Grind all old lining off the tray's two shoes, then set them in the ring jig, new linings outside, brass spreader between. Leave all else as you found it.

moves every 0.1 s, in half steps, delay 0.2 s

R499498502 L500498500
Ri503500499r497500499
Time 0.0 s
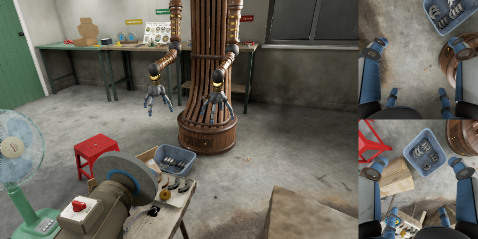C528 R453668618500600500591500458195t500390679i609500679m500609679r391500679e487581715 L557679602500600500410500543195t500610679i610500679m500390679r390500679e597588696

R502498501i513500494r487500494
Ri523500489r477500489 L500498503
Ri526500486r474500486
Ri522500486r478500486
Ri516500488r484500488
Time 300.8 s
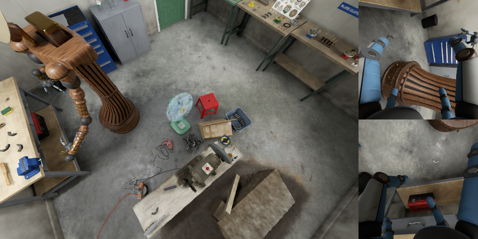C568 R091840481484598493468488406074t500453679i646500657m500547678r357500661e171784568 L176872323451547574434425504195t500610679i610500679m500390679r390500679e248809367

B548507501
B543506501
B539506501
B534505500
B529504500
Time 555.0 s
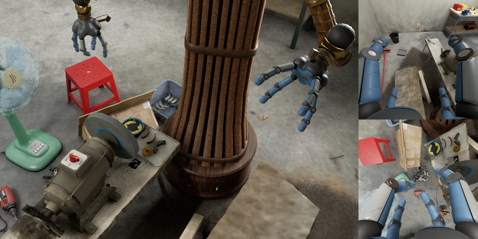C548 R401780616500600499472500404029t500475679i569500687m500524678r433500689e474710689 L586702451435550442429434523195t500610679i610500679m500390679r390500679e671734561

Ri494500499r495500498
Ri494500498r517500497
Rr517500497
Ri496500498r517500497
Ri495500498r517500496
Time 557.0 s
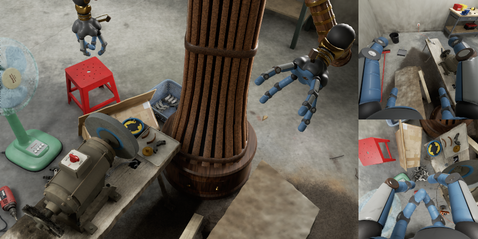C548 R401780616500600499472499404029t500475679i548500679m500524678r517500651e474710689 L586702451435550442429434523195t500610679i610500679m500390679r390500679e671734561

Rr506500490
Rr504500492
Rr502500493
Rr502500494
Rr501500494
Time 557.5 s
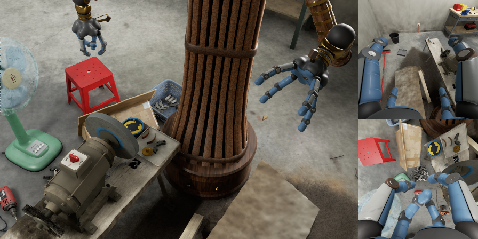C548 R401780616500600499472499404029t500475679i548500679m500524678r526500636e474710689 L586702451435550442429434523195t500610679i610500679m500390679r390500679e671734561

Rr501500494
Rr500500495
Rr500500495
Rr500500495
Rr500500495
Rr500500495
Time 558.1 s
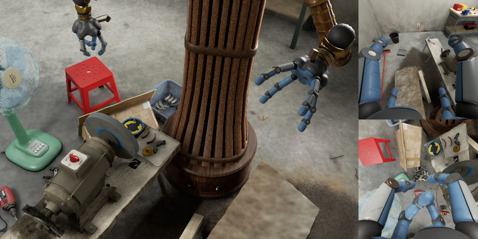C548 R401780616500600499472499404029t500475679i548500679m500524678r527500625e474710689 L586702451435550442429434523195t500610679i610500679m500390679r390500679e671734561

Rr500500495
Rr499500495
Rr499500495
Rr499500495
Rr499500495
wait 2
R473524473502498496500
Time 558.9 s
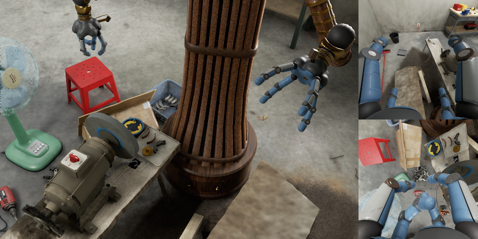C548 R401780616500600499472499404029t500475679i548500679m500524678r526500614e474710689 L586702451435550442429434523195t500610679i610500679m500390679r390500679e671734561

R442550448502496495500
R428560435503494493500
R427560437503494493500
R429558438502494495500
R431558439502494495500
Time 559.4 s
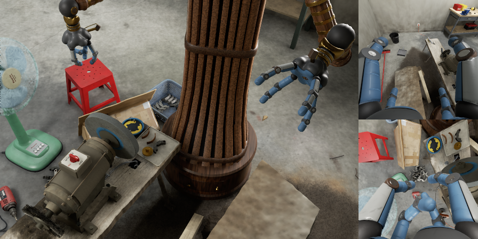C548 R387791604507600502476503403029t500475679i548500679m500524678r526500613e455715677 L586702451435550442428434523195t500610679i610500679m500390679r390500679e671734560

R435560440502494495500
R440568443502494496500
R454576451501496498500
R471582461500498500500
R490584474
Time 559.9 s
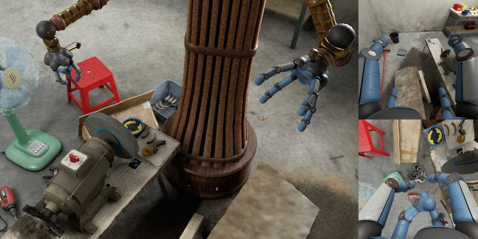C548 R370809589514599504481507402029t500475679i548500679m500524678r526500613e435718656 L586702451435550442429434523195t500610679i610500679m500390679r390500679e671734561

R503584484501500503500
R510584491
R515586491
R517586492
R517586492
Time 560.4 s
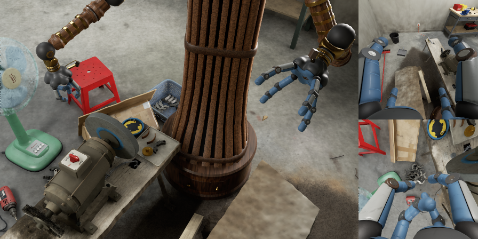C548 R371835585514599505482507402029t500475679i548500679m500524678r526500613e434723645 L586702451435550442429434523195t500610679i610500679m500390679r390500679e671734561

R515584491
R515584491
R517584492
R517584492
R515584491
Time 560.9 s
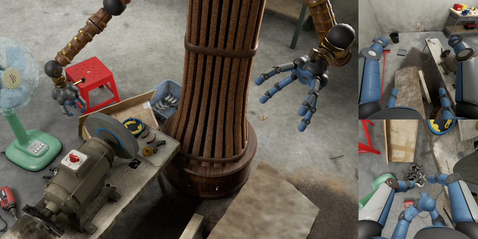C548 R374856583514599505482507402029t500475679i548500679m500524678r526500613e434728632 L586702451435550442429434523195t500610679i610500679m500390679r390500679e671734561

R514576493
R511546496
R505514498
hold
hold
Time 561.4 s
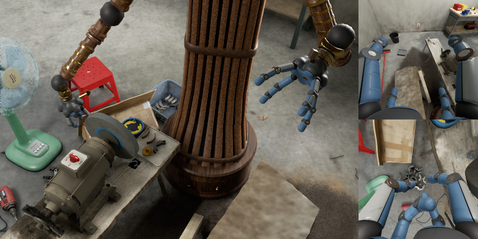C548 R376871582513599505482507402029t500475679i548500679m500524678r526500613e433731619 L586702451435550442429434523195t500610679i610500679m500390679r390500679e671734561

hold
R503502499 L502508496
R503510499e498510490 L502514496e497512497
R503518499e499520493 L502522496e498520495
R503524499e496528494 L503530497e501526494
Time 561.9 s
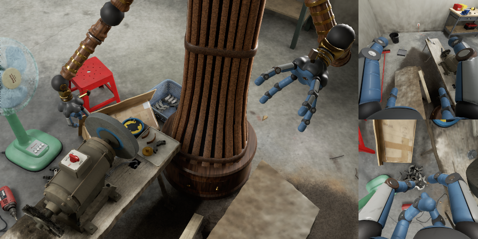C548 R376872582513599505482507402029t500475679i548500679m500524678r526500613e433732618 L586703451435550442429434523195t500610679i610500679m500390679r390500679e671735561

R503528499e494530493 L503536497e498532495
R503536499e495536491 L502542496e495540496
R503544499e494540484 L502548496e494544499
R503552499e494540475 L502556496e489548504
R503550499e494540475 L503556497e489548504
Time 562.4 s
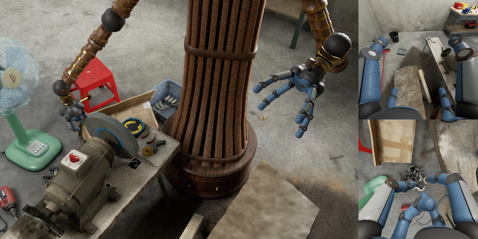C548 R376882582513599505482507402029t500475679i548500679m500524678r526500613e434741618 L586713451435550442429434523195t500610679i610500679m500390679r390500679e671745561

R504542500e495540487 L503548497e496544498
R504538500e496538494 L502542496e501540494
R502538501e495538491 L501542498e499540493
R503538499e496540489 L503544499e497542497
R503540499e495540487 L503546497e496542498
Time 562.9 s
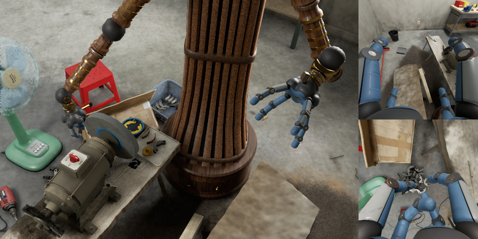C548 R377894582513599505482507402029t500475679i548500679m500524678r526500613e433752617 L586725451435550442429434523195t500610679i610500679m500390679r390500679e670757562

R503540499e496538489 L502544496e498540495
R503540499e496538489 L502546496e498540495
R503538499e497540492 L502544496e500540496
R503540499e496540489 L503546497e497542497
R503540499e495540491 L503544499e497542497
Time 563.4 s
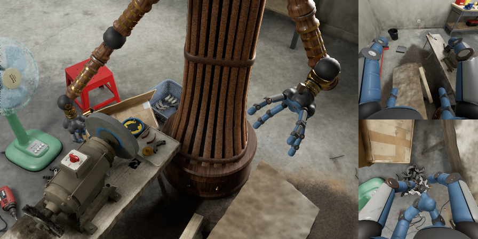C548 R376906582513599505482507402029t500475679i548500679m500524678r526500613e433764616 L586736451435550442429434523195t500610679i610500679m500390679r390500679e670768562

R503538499e496540494 L501544498e500542496
R504540502e497540492 L501546498e498542495
R504540502e496540489 L502546496e498542495
R503538499e497540492 L502544496e500540496
R503540499e496540489 L503544497e499542497
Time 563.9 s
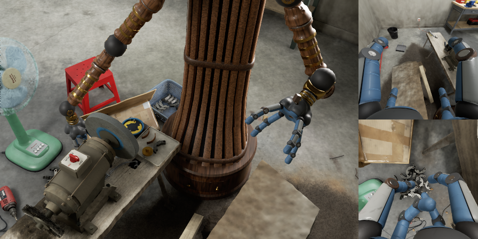C548 R377917582513599505482507402029t500475679i548500679m500524678r526500613e433775617 L586748451435550442429434523195t500610679i610500679m500390679r390500679e670780562

R503540499e496540489 L503544499e497542497
R503540499e496540489 L501546498e497542497
R502542501e495540487 L502548496e497542497
R503540499e497540492 L503544497e500540496
R503538499e498540495 L501542498e501540494
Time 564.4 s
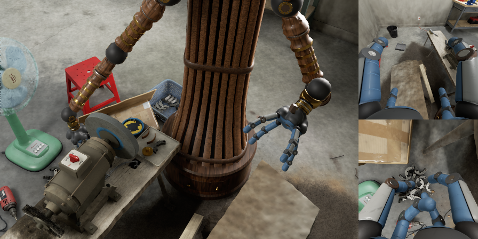C548 R377929582513599505482507402029t500475679i548500679m500524678r526500613e433786616 L586759451435550442429434523195t500610679i610500679m500390679r390500679e670791562

R502540501e496540489 L501546498e497542497
R502540501e497540488 L502546496e497542497
R503538499e497540492 L503544497e500540496
R503540499e496540489 L503546499e499540497
R502540501e496540489 L503546499e499540497
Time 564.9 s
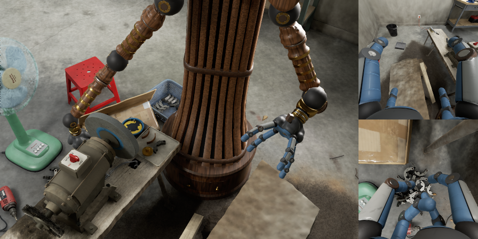C548 R377940582513599505482507402029t500475679i548500679m500524678r526500613e433798617 L586770451435550442429434523195t500610679i610500679m500390679r390500679e670802562

R503540499e497540492 L502544496e500540496
R503540499e498540495 L502544496e501540494
R502538501e498542495 L501544498e501540494
R502534501e500540500 L501538498e504538491
R503528499e499540506 L503532499e508532488
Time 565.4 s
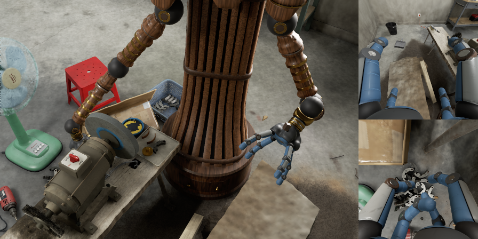C548 R377951582513599505482507402029t500475679i548500679m500524678r526500613e433809617 L586782451435550442429434523195t500610679i610500679m500390679r390500679e670814562

R503520499e499528502 L503526497e504524491
R502512501e498514495 L502518496e500514496
R502506501e497504488
hold
L503506499
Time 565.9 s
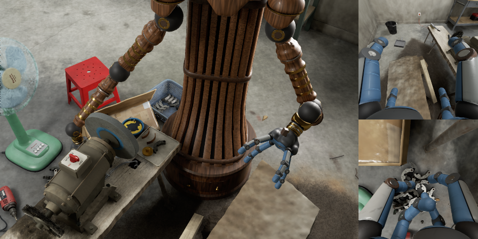C548 R376956582513599505482507402029t500475679i548500679m500524678r526500613e434816619 L586787451435550442429434523195t500610679i610500679m500390679r390500679e671819561

hold
hold
hold
R503506499e495506491 L502510496e498506495
R503520499e497518492 L502524496e498520495
R502534501e498534490 L501540498e499534497
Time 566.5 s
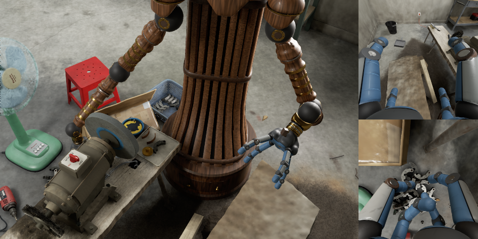C548 R377957582513599505482507402029t500475679i548500679m500524678r526500613e433816619 L586787451435550442429434523195t500610679i610500679m500390679r390500679e671820561

R502546501e495540482 L503552499e495544502
R503552499e494540475 L503556499e491548505
R502548501e495540478 L502552496e493546501
R500540500e499540488 L501546498e497540497
R502538501e499540493 L501544498e501538494
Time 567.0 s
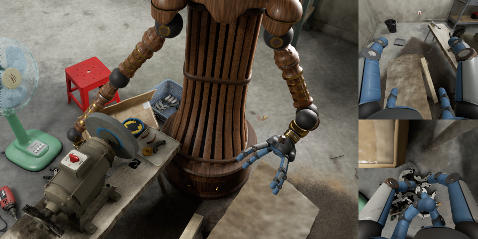C548 R377969582513599505482507402029t500475679i548500679m500524678r526500613e433827616 L586799451435550442429434523195t500610679i610500679m500390679r390500679e669831562

R503538499e498540495 L501542498e502538495
R503540499e497540492 L501544498e501540494
R502536501e498542499 L503540499e503538493
R502524501e502538510 L503528499e508528486
hold
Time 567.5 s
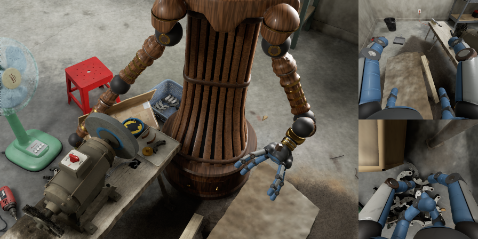C548 R377980582513599505482507402029t500475679i548500679m500524678r526500613e433838617 L586810451435550442429434523195t500610679i610500679m500390679r390500679e670842562

hold
hold
hold
hold
hold
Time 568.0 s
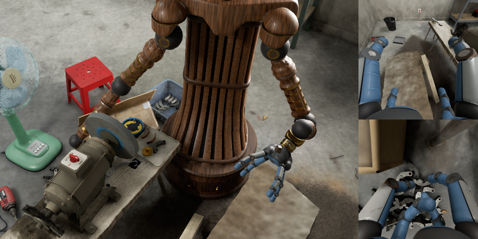C548 R377981582513599505482507402029t500475679i548500679m500524678r526500613e434840619 L586811451435550442429434523195t500610679i610500679m500390679r390500679e671844561

Re485490493
Re474482495
Re471480496
Re473480492
Re474480490
Re474480489
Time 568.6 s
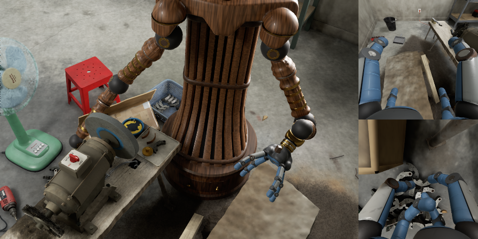C548 R377981582513599505482507402029t500475679i548500679m500524678r526500613e428836620 L586811451435550442429434523195t500610679i610500679m500390679r390500679e671844561

Re476482485
Re479484484
Re480484482
Re480484480
Re483486479
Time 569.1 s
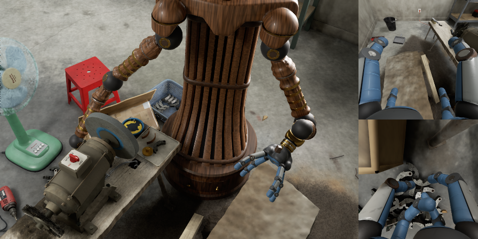C548 R377981582513599505482507402029t500475679i548500679m500524678r526500613e421830618 L586811451435550442429434523195t500610679i610500679m500390679r390500679e671844561

Re486488478
hold
hold
hold
hold
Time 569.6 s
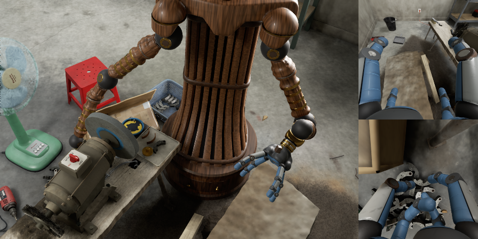C548 R377981582513599505482507402029t500475679i548500679m500524678r526500613e417826616 L586811451435550442429434523195t500610679i610500679m500390679r390500679e671844561

R517500486498498499500
R530500472496496500500
R535500465496496500500
R534500467496496500500
R536502468496496500500
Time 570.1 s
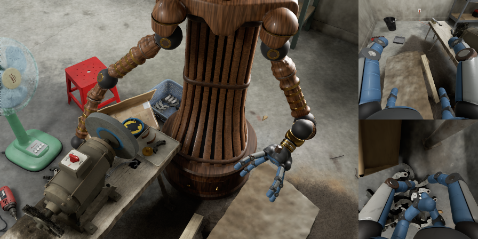C548 R381981577513599502484504401029t500475679i548500679m500524678r526500613e417826617 L586811451435550442429434523195t500610679i610500679m500390679r390500679e671844561

R534502469496496500500
R520500480
R507500494
hold
hold
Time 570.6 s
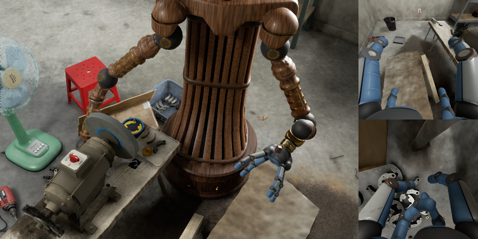C548 R388981571513599500486502401029t500475679i548500679m500524678r526500613e417826618 L586811451435550442429434523195t500610679i610500679m500390679r390500679e671844561

hold
hold
R501498503
Re499500497
hold
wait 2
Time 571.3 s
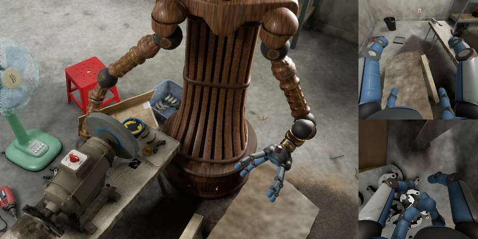C548 R388981572513599500487502401029t500475679i548500679m500524678r526500613e416825618 L586811451435550442429434523195t500610679i610500679m500390679r390500679e671844561

R501506498 L501508498
R501518498e506524496 L501522498e500516496
R503534499e504540502 L502538496e502532495
R502542501e503548503 L502546496e503542493
R500538500e503542499 L501542498e501538494
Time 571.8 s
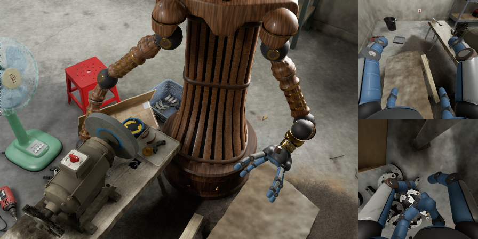C548 R388984571513599500486502401029t500475679i548500679m500524678r526500613e417830618 L586814451435550442429434523195t500610679i610500679m500390679r390500679e671848561

R500526500e503530499 L503530499e500526496
hold
hold
hold
L501506498
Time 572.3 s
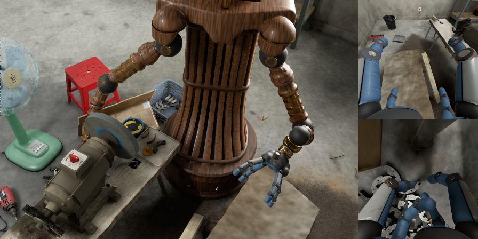C548 R388991571513599500486502401029t500475679i548500679m500524678r526500613e416835618 L586821451435550442429434523195t500610679i610500679m500390679r390500679e671854561

hold
R500502500
R500506500
R501510498
R503510499499500502500
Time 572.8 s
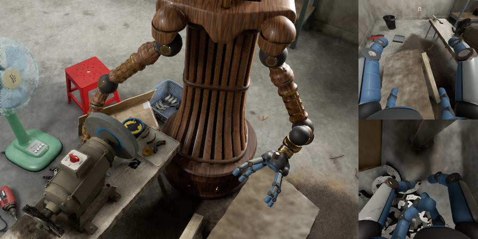C548 R388991571513599500486502401029t500475679i548500679m500524678r526500613e417836617 L586821451435550442429434523195t500610679i610500679m500390679r390500679e671854561

R502512501
R502512501
R503512499
R501510498500500500500
R501510498
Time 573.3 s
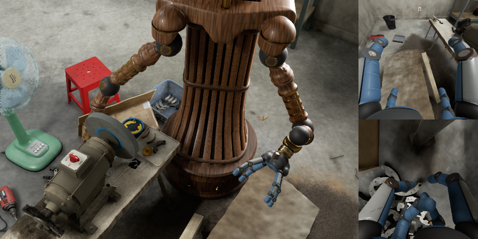C548 R388995571513599499486501401029t500475679i548500679m500524678r526500613e419839615 L586821451435550442429434523195t500610679i610500679m500390679r390500679e671854561

R500510500
R502512501
R500512500
R501510498
R503510499
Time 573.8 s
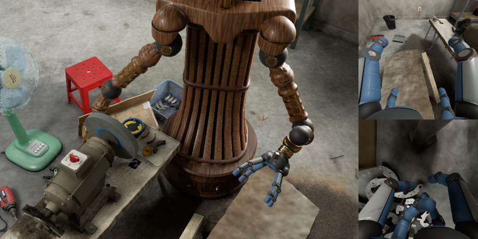C548 R387998571513599499487501401029t500475679i548500679m500524678r526500613e422842611 L586821451435550442429434523195t500610679i610500679m500390679r390500679e671854561

R502510501
R502510501
R500510500
R503512499
R503510499
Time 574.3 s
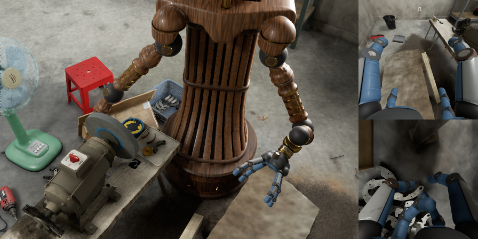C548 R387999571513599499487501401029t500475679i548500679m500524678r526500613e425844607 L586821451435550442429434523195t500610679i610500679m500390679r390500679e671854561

R502504501
R502500501
hold
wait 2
R503498499502500501500
R503500499504500500500
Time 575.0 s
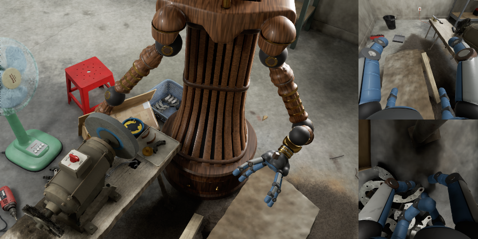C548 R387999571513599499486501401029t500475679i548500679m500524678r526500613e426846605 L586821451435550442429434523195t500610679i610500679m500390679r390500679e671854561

R503500499507500499500
R503500499
R503498499504500500500
hold
hold
